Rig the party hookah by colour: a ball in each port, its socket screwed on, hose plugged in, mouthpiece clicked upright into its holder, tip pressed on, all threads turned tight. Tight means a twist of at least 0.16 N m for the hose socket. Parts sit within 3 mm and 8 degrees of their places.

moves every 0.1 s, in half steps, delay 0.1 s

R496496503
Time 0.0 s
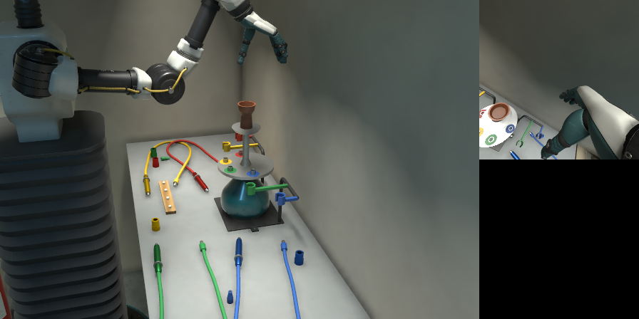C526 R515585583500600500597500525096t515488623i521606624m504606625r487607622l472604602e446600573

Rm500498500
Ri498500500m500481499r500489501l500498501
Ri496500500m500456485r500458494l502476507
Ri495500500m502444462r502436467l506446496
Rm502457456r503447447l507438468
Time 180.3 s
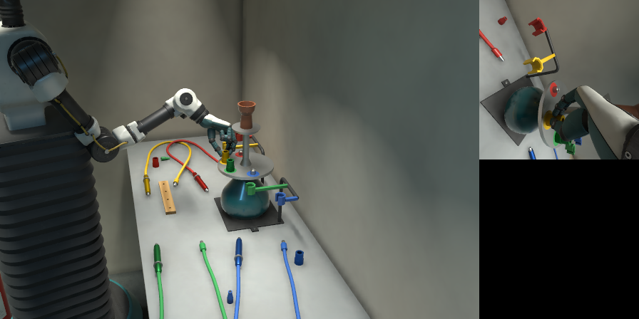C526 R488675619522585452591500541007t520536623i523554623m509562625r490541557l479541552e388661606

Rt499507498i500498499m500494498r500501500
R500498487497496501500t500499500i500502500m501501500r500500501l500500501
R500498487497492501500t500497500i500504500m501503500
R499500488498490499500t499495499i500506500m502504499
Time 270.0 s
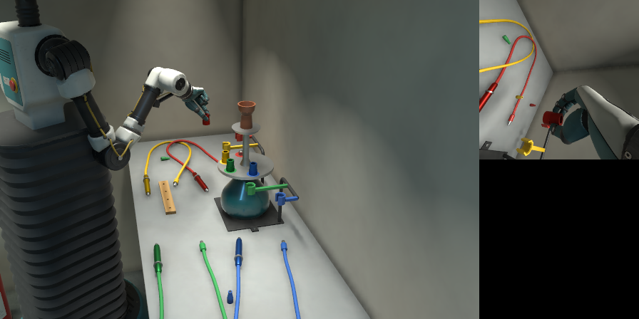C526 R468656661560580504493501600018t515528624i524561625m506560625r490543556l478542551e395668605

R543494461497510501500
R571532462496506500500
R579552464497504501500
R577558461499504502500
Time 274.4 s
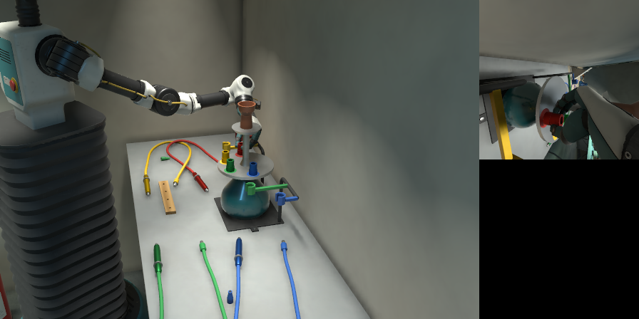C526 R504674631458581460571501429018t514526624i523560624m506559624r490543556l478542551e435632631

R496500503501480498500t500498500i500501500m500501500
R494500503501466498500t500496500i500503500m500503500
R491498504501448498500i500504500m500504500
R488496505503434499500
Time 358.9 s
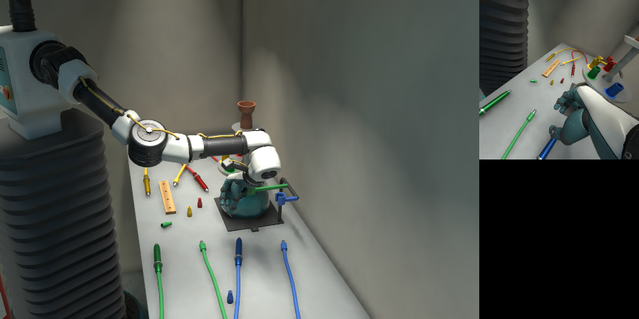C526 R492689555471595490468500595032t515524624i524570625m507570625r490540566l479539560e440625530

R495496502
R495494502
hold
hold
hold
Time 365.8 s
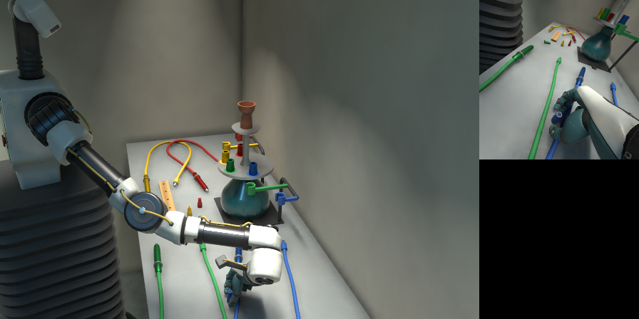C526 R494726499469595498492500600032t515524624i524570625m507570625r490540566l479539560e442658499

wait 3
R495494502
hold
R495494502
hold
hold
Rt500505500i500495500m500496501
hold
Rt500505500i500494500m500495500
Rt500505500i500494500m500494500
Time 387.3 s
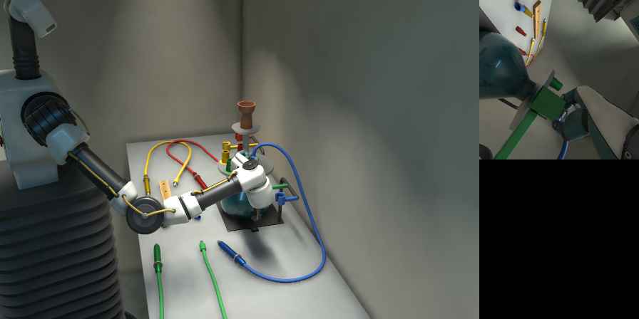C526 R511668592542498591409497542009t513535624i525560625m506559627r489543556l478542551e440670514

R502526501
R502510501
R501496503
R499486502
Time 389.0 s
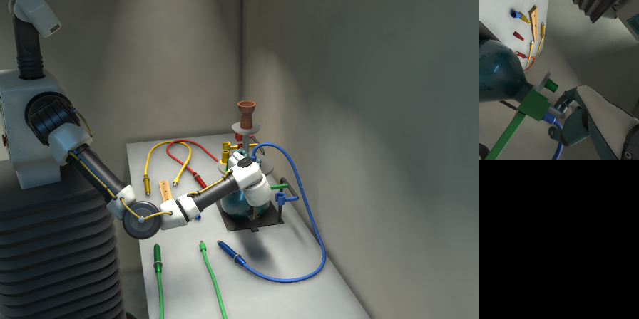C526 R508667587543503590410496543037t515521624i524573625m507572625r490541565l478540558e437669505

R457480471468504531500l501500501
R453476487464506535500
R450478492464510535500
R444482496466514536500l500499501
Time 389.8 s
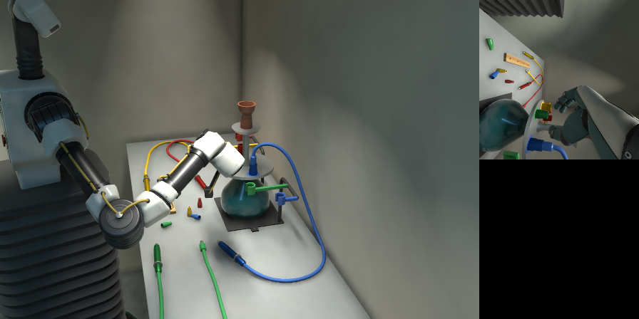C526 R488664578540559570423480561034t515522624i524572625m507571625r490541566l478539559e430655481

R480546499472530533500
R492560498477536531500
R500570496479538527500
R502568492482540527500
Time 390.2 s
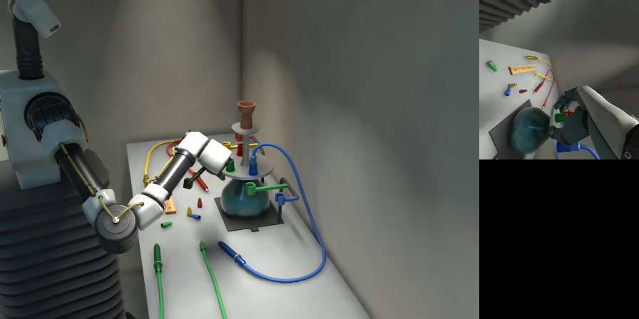C526 R483674577536580548444478580034t515522624i524572625m507571625r490541566l478539559e427660483

R502564492483544525500
R499558488485546524500
R497552489487546520500
R495548488490546520500
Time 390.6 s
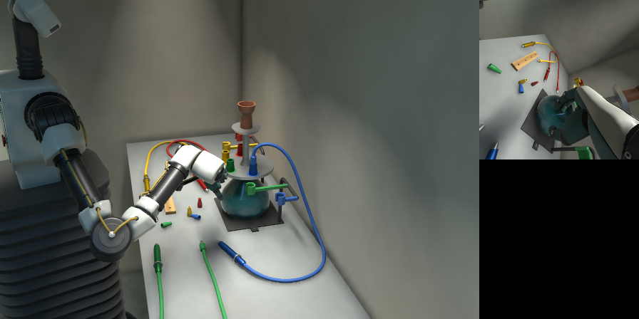C526 R484689574531591527476481595034t515522624i524572625m507571625r490541566l478539559e420672489

R495546488490546520500
R494540486493548519500
R492536485494550517500
R489534483496550516500
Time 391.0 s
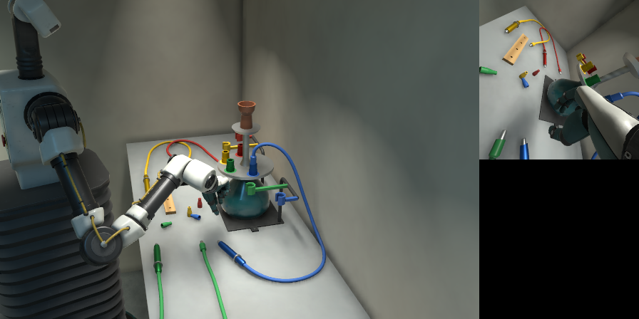C526 R483699570524597511511486598034t515522624i524572625m507571625r490541566l478539559e412681495

R487532482496550516500
R485528481497548514500
R485524481498550512500
R483522480498550512500
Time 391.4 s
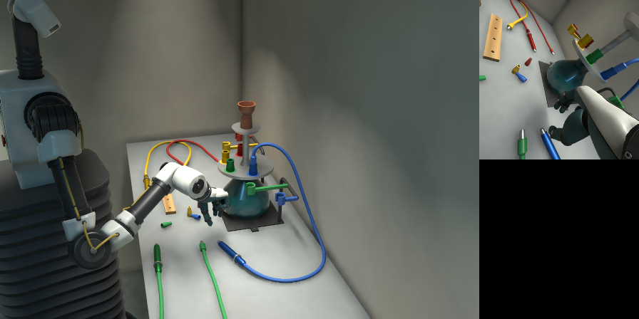C526 R480707566514599502547492588034t515522624i524572625m507571625r490541566l478539559e402687500

R482520477499550511500
R482518477500550509500
R479516476501552507500
R479512476502552505500
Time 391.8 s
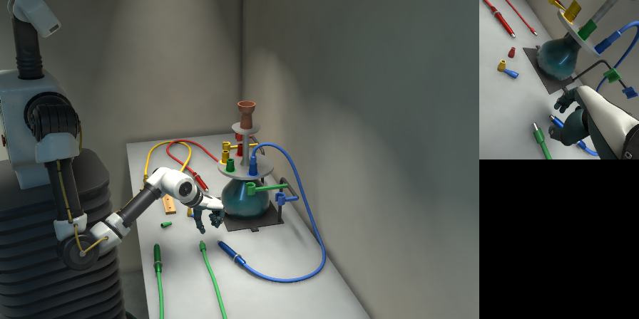C526 R476712560506600499576497565034t515522624i524572625m507571625r490541566l478539559e392692506

R477510475502552505500
R477508475502550505500
R478506477503544504500
R485502485502526501500
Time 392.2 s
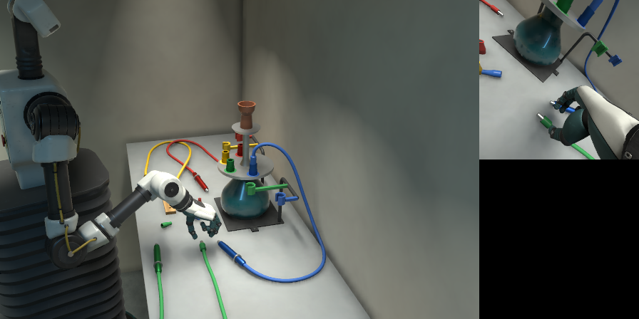C526 R472714555501600500595499532034t515522624i524572625m507571625r490541566l478539559e382695513

R494500495500510500500
hold
hold
hold
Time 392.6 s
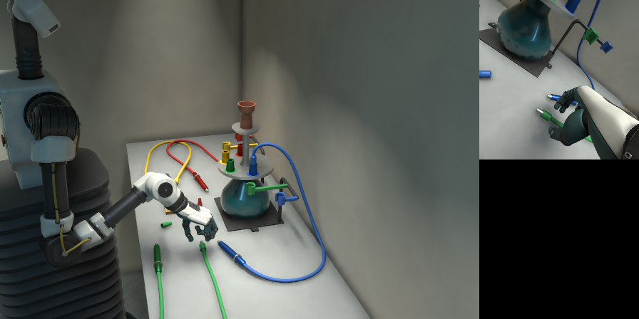C526 R470715553500600501598500520034t515522624i524572625m507571625r490541566l478539559e379695514

hold
R501498503
hold
R501498503
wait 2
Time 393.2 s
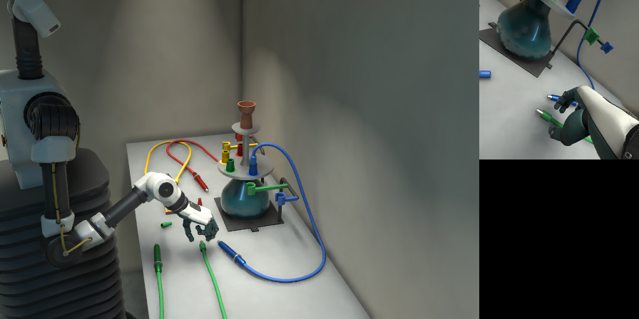C526 R470715553500600500598500520034t515522624i524572625m507571625r490541566l478539559e379695515

hold
R509522505500502500500
R516544508500504500500
R512550506
R504544505
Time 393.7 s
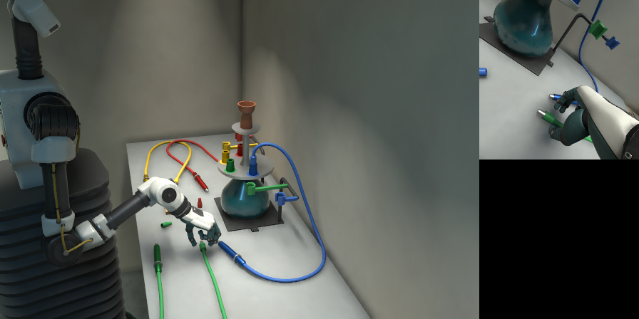C526 R472721554500600500598500518034t515522624i524572625m507571625r490541566l478539559e379696516

R499526502
R499508502
hold
hold
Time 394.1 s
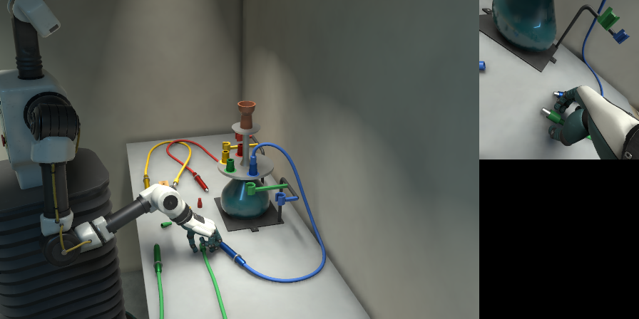C526 R473726554500600500598500518034t515522624i524572625m507571625r490541566l478539559e378696517

Rt500505500i500495500m500495500
hold
Rt500505500i500495500m500495500
Rt500505500i500495500m500495500
Rt500505500i500495500m500495500
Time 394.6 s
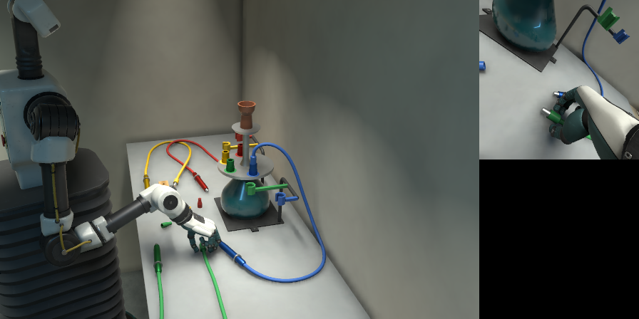C526 R473726554500600500598500518026t515526625i524567625m507567625r490541566l478539559e378696517

Rt500505500i500495500m500495500
Rt500506500i500494500m500495500
Rt500506500i500494500m500495500
Rt500502499i500499500m500495500
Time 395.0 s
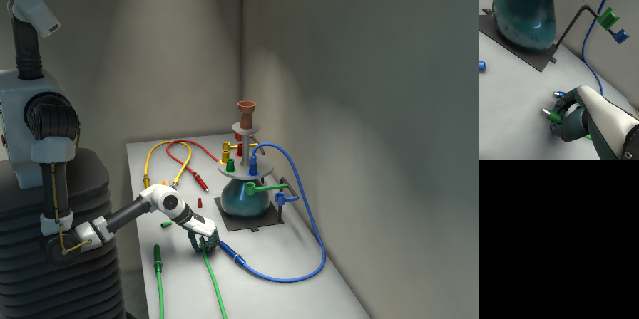C526 R473726554500600500598500518017t515529625i524561626m507561625r490541566l478539559e378696517

Rt500504499i499497499m500499500
Rt501515495i498493497m499495497r500500499l501500499
Rt502526491i498488496m499491495r500500497l501501497
Rt503532487i497485494m499487493
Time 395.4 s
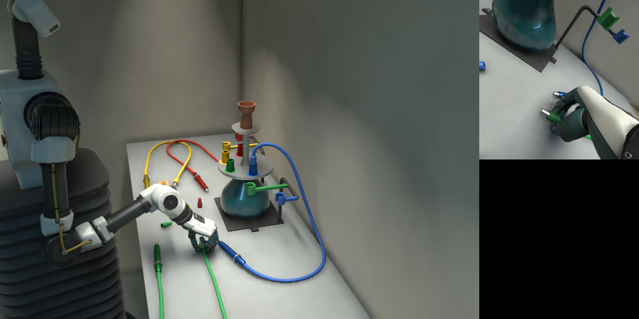C526 R473726554500600500598500518015t515529625i524560626m507559625r490541566l478539559e378696517

Rt503527490i498487495m499490495r500500497
R499490502t503522493i498489496m499492496r500500497l501501498
R499476502l501501498
R504454505498496499500r500500497l500500498
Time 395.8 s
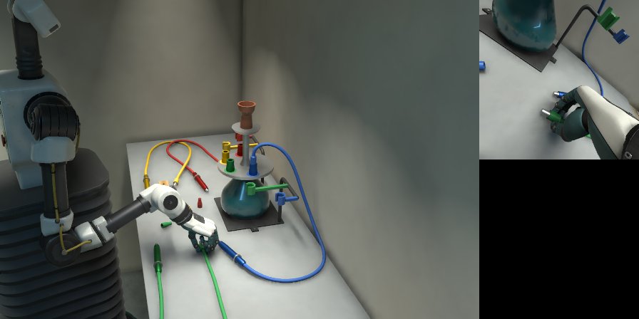C526 R473726554500600500598500518012t514532624i524559625m506558625r490541562l479540556e378696517

R510438512499488497500m500491496r500501497l500500498
R516434522499474493500
R525448531497462487500r500501497l500501498
R529456535497454485500
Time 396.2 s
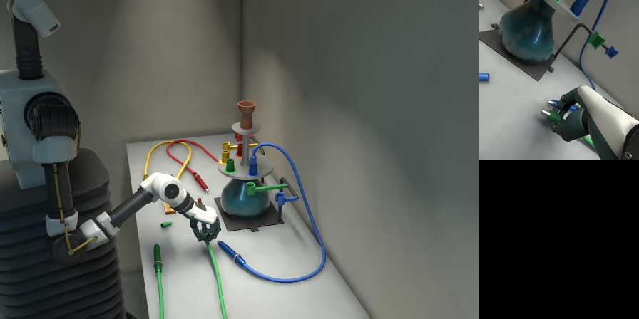C526 R475715556502600500596498527012t514531625i524559625m507559625r490541559l478540553e383696517

R529458540498452483500
R527456539498452481500t503524492i498488496m499490496r500501498l500501498
R525454538498454479500t503522492i498489496m499491496
R522452536498454479500t503525491i497487496m499489495
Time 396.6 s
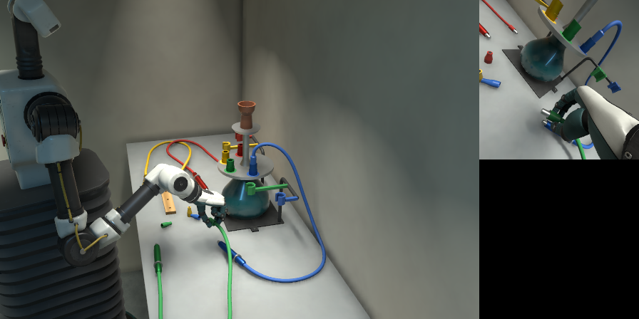C526 R481706563515599500580488558012t514532625i524559626m507559625r490542557l478541552e392695514

R521450538497456476500t503522492i497488496m499490496r500501500
R519450537498456474500t503524492
R517448536499456472500t503522493
R516444535497456471500t503524491i498487495m499490495
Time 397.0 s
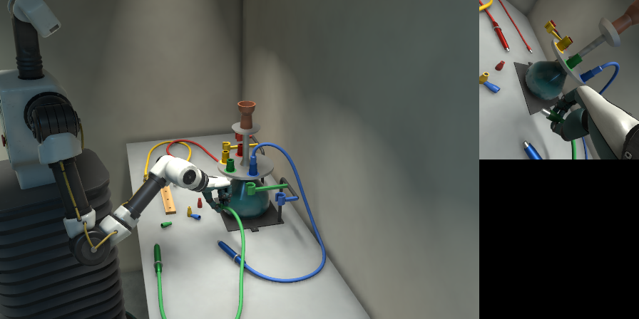C526 R487697571531595505554478581012t515532625i524560626m506559625r490543556l478542550e400693512

R514444534498458470500t503523492
R509442534499460468500t503524491
R508440533499460468500t503526490i498486495m500489495
R506438532499462468500t503527490i497486495
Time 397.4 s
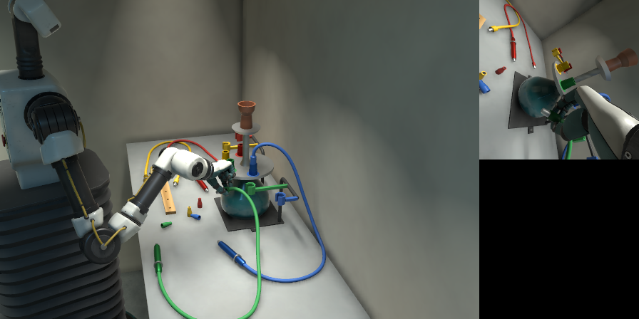C526 R491685578548587516522471593012t515532625i524559626m505558625r490543556l478542550e408689509

R504438531500462466500
R501436532500462464500t503530488i496485494m499487494
R500434531501464462500t503531487i497483493m499487493
R496438529501466462500
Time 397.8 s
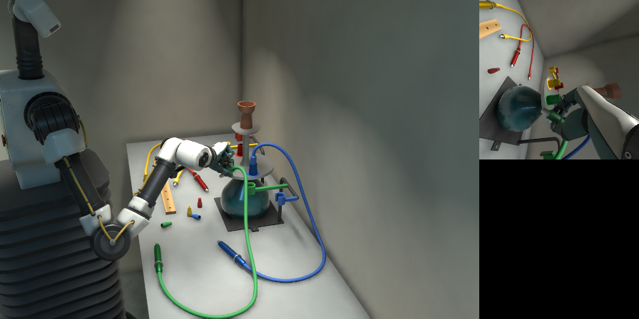C526 R492672585561573530488471595012t515532625i523560626m506558625r490543556l478542550e416685506

R492442528502466461500
R491452527505468460500
R491464527506470458500
R493482526506470458500
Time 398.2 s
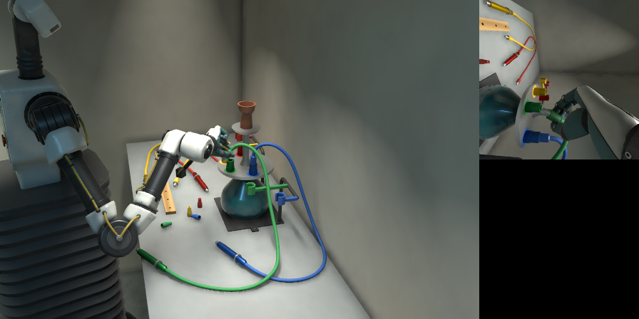C526 R492660592570553548458477588012t514532625i524559626m506558625r490543556l478542550e421680503

R495496527509470457500
R499506524511476456500
R502512521514482455500
R503518515514488455500
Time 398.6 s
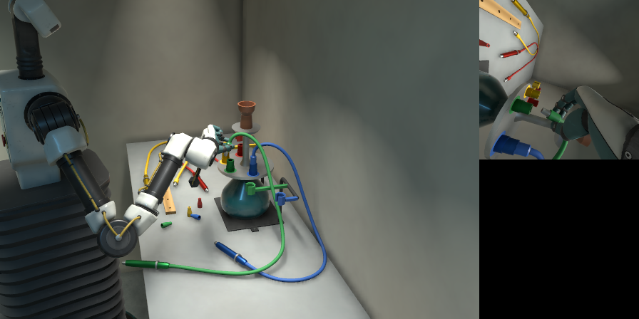C526 R491657597571528564436489576012t514532625i524559626m506558625r490543556l478542550e421679501

R504524509513492462500
R502520505509496473500
hold
R498500504
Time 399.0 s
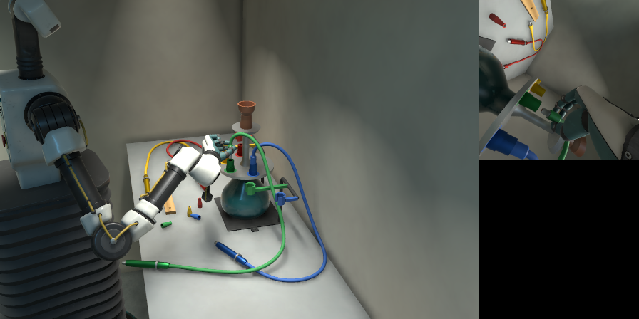C526 R492661599571503570430499571012t514532625i524559626m506558625r490543556l478542550e417681500

hold
hold
hold
R497496501
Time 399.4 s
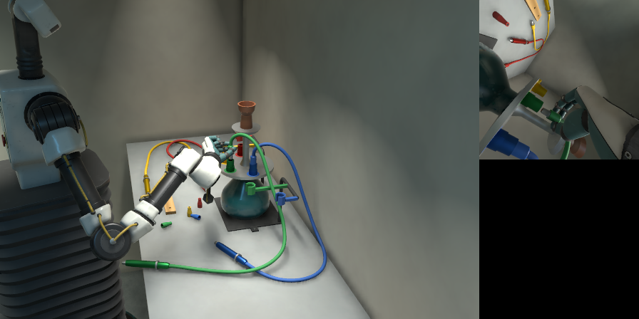C526 R493662600571502570430500571012t514532625i524559626m506558625r490543556l478542550e417681501

hold
R495496502
hold
hold
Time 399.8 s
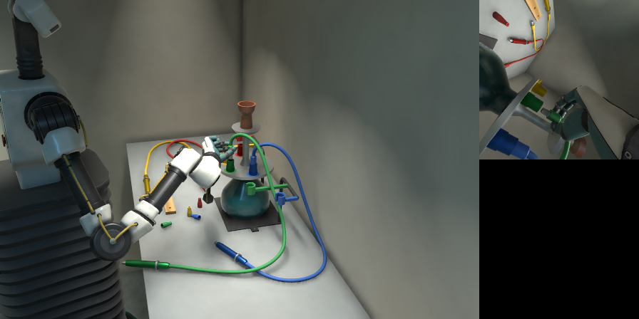C526 R492661600571502570430500571012t514532625i524559626m506558625r490543556l478542550e417681500

hold
R503500504511502510500
R503504506519502519500
R502510505517502515500
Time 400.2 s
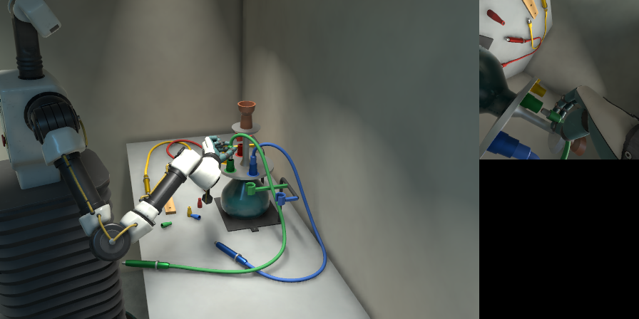C526 R493662600572502570431493572012t514532625i524559626m506558625r490543556l478542550e417681500

R498512504
R497508501
hold
hold
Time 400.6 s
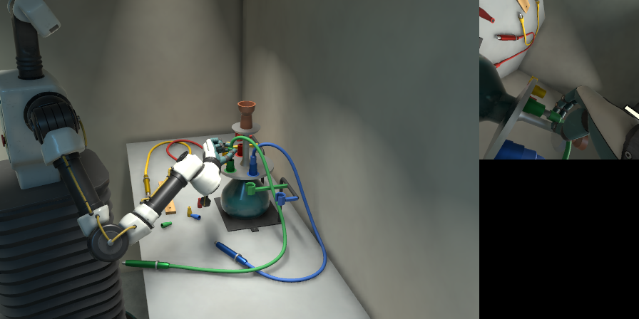C526 R493663600572501569431486571012t514532625i524559626m505558625r490543556l478542550e415682501

hold
R501494503
R499486502
R499486502
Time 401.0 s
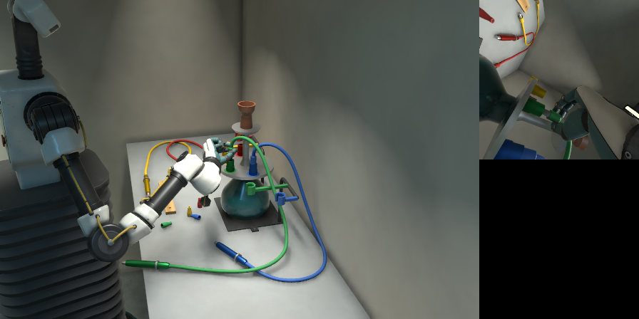C526 R493663600572502569431486571012t514532625i524559626m506558625r490543556l478542550e416682501

Rt503523492i498487496m500490496
Ri498488496
hold
hold
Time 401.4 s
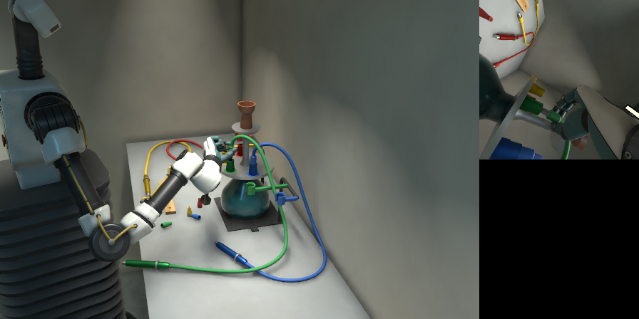C526 R493662600572502569431486571012t515532625i524560626m506558625r490543556l478542550e416682500

R497500505
R497504505498500499500
R497508505
R496508503
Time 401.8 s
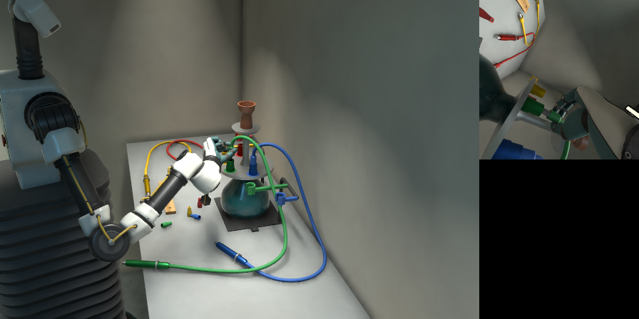C526 R493663601572502569431487572012t515532625i524560626m506558625r490543556l478542550e416682501

R497506501t503524491i497486495
Rt504527489i497485494m499488494
Rt504530488i497484494m499486493
Rt504531487i497483493
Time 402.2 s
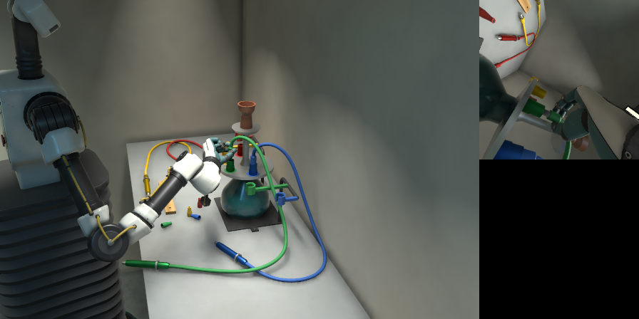C526 R493663601572501569431487572012t514532625i524559626m505558625r490543556l478542550e415683501

hold
R499494502
R499486502
R499486502
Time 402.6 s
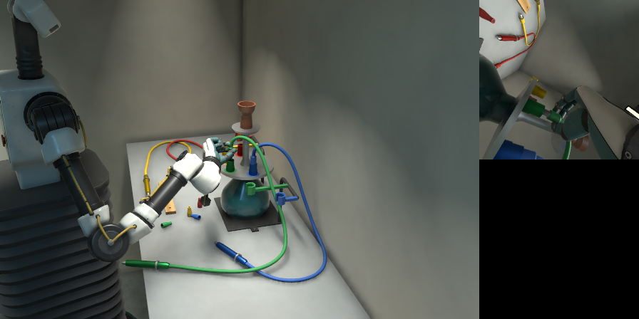C526 R493663601572502569431487572012t514532625i524559626m505558625r490543556l478542550e416683501

hold
R496494503
hold
hold
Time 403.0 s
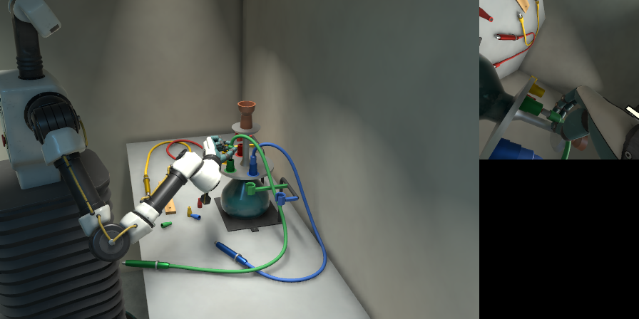C526 R493662601572502569431487572012t514532625i524559626m505558625r490543556l478542550e416682501

R496498498
R495502493502500501500
R495506493
R496510498
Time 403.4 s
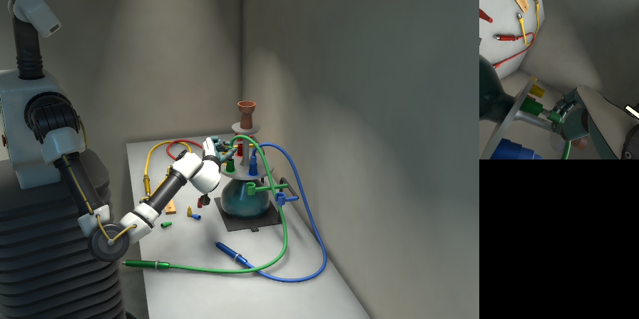C526 R493662600572502569432486572012t514532625i524559626m505558625r490543556l478542550e416682500

R496508503
hold
hold
R499496502
Rt505533486i497482493m500485493
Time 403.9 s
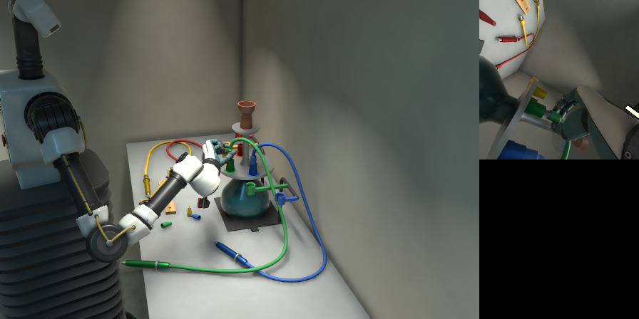C526 R492664599572502569432486571012t514532625i524559626m505558625r490543556l478542550e415682499

R498506504t508545475i495475489m500479488l501500501
R498518504t508547473i495474488m500478487
R499522502t508547472
R500518500m500478487
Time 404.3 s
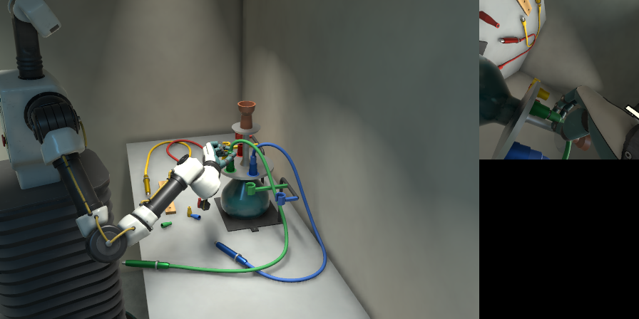C526 R493667600572502569432486571010t514533624i524559626m505557625r490543556l478542551e414682500

R501518498t508547472
R502524496
R505532496i496473487m500477487
R505538494
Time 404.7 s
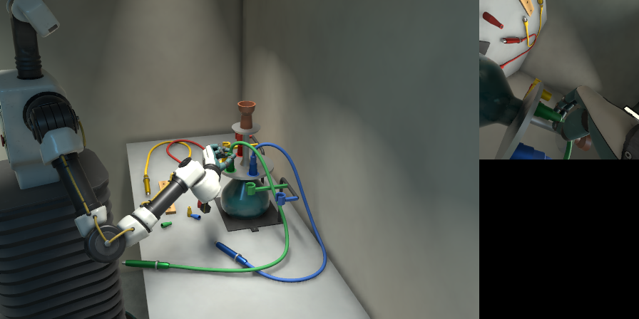C526 R493668600572500570431486571010t511534624i522560626m504559625r490543556l478542551e414683500

R505538494
R505538496
R503538499
R500538500
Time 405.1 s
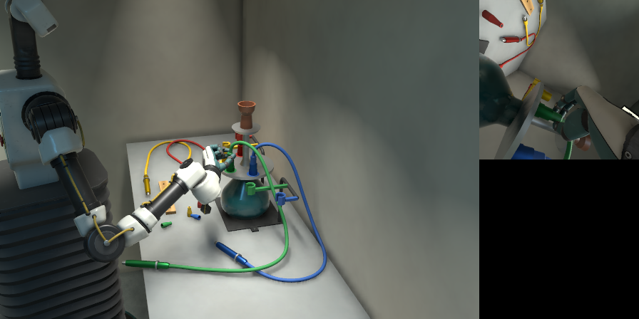C526 R492668600572498570431485571010t511534624i524559626m505559626r490543556l478542551e414683500

R500526500
R500510500
R499496502
R499482502
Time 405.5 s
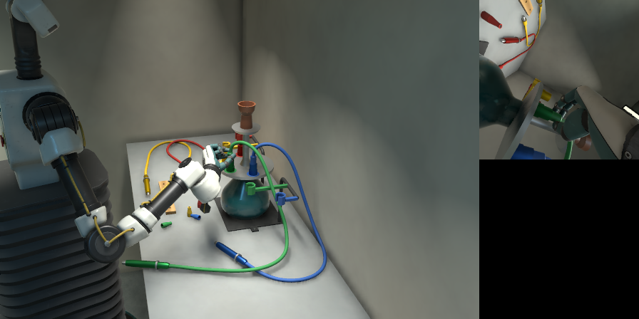C526 R492668600572500570431485571010t512534624i525559626m506559625r490543556l478542551e414683501

R497480501
hold
hold
R496486503t508547473m498476486
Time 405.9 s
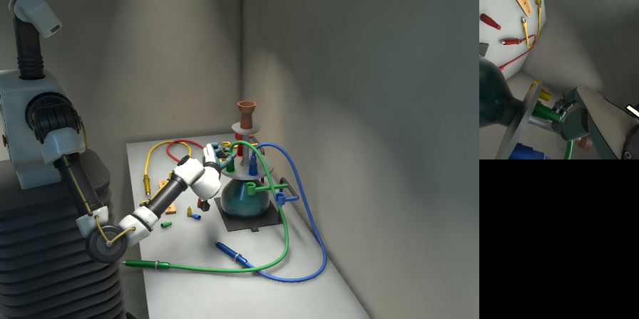C526 R493667600572503569432485571010t514534624i526559626m507558625r490543556l478542551e414683500

Rt506539481i494479491m498482490r500499501l500499501
R496488503t503515495i498495497m499497497r500499502l500499502
R497490501t501493500i499508499m499510500r500496506l500499505
R489494494t499489500i500512499m496513500r500498508l501498507
R480498487t498487500i499512499m498513500
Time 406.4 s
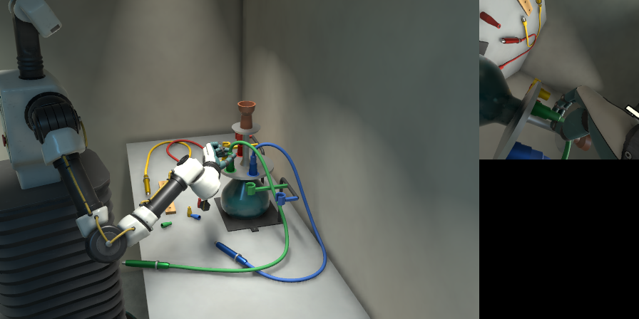C526 R493667600572502569432486572014t517533624i525562626m508561625r490541559l478541553e414682500

R466508469i499508500m499506500
R459512457496502507500t500497500i499502500r500500502
R468534452490506520500m500499500l500500501
R485558454483510532500t500501500
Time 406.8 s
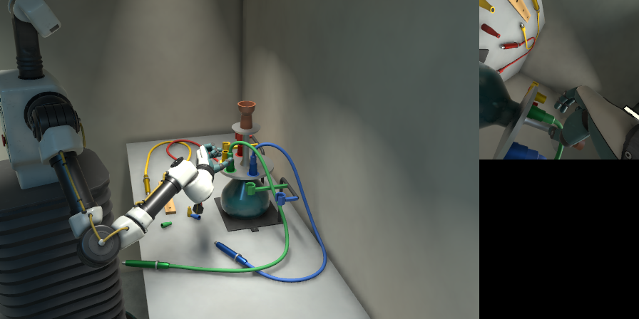C526 R487667594572503569432485572037t515521624i524573625m506573625r490540565l479539559e413675487

R498568456482516540500t500501500i500499500
R502568456482520543500
R501564455485522542500
R498558452488526541500
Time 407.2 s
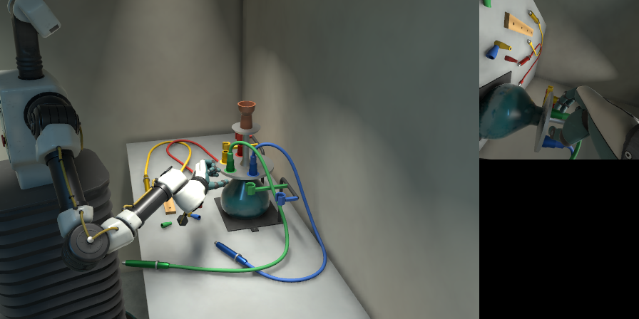C526 R486682583574531559445478581035t515522624i524572625m506572625r490540566l479539560e408669478

R494550450488528541500
R490542450491530540500
R487536451496532538500
R484528453499534538500
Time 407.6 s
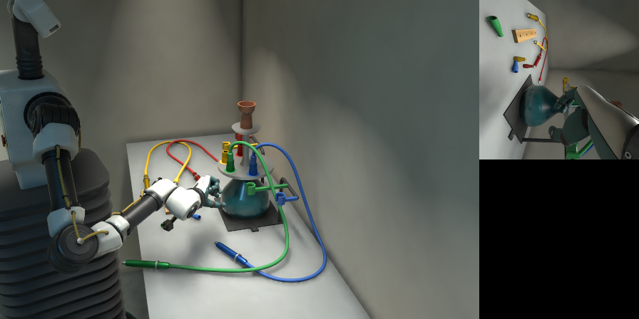C526 R485694571571557541469472591035t515522624i524571625m506572625r490540566l479539560e403667474

R479520458502534535500
R477512466504532531500
R483506480503522520500
hold
